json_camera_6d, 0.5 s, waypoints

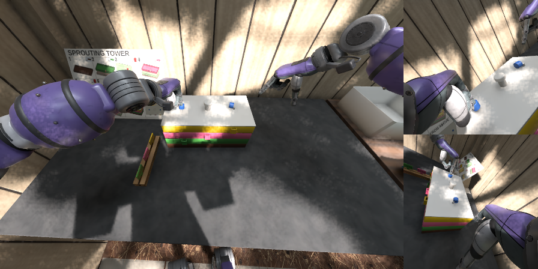R 269 -135 484, 0 63 78, -80 -47 38, 71, tips 15 -12 123, 15 105 124, 6 43 75, -10 40 66. L -80 -115 493, 19 35 92, -27 92 -29, 0, tips 21 -44 80, 17 -49 125, 6 -44 74, -10 -40 66. Base. Camera 480, 0 -63 -78
{"right": {"position": [0.269, -0.135, 0.484], "rotation": [-0.605, 0.622, -0.497, -0.796, -0.470, 0.381], "gripper": 0.071, "thumb": [0.015, -0.012, 0.123], "index": [0.015, 0.105, 0.124], "middle": [0.006, 0.043, 0.075], "ring": [-0.010, 0.040, 0.066]}, "left": {"position": [-0.080, -0.115, 0.493], "rotation": [0.946, 0.189, -0.265, -0.266, 0.918, -0.294], "gripper": 0.000, "thumb": [0.021, -0.044, 0.080], "index": [0.017, -0.049, 0.125], "middle": [0.006, -0.044, 0.074], "ring": [-0.010, -0.040, 0.066]}, "base": [0.000, 0.000, 0.000]}

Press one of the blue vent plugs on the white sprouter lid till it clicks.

{"right": {"position": [0.269, -0.136, 0.485], "rotation": [-0.605, 0.622, -0.497, -0.796, -0.470, 0.381], "gripper": 0.071, "thumb": [0.015, -0.012, 0.123], "index": [0.015, 0.106, 0.124], "middle": [0.007, 0.043, 0.075], "ring": [-0.010, 0.041, 0.066]}, "left": {"position": [-0.080, -0.106, 0.502], "rotation": [0.946, 0.186, -0.264, -0.267, 0.912, -0.313], "gripper": 0.000, "thumb": [0.021, -0.044, 0.080], "index": [0.019, -0.041, 0.122], "middle": [0.006, -0.043, 0.075], "ring": [-0.010, -0.040, 0.066]}, "base": [0.000, 0.000, 0.000]}
